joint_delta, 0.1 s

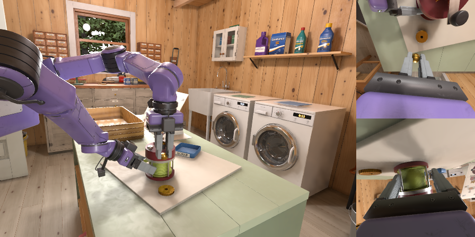R joints 100 -14 49 89 9 52 -76, 492 203 52, 66 50 -56, -60 80 0, 80. L joints 106 19 68 75 81 94 137, 572 75 159, -1 1 -100, 91 41 0, 20. Torso joints 685. Base. Camera 651 -467 394, -7 97 -23, 100 8 4

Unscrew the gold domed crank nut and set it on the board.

R500500500500501499500490 L417447496445485429502480 B500500500
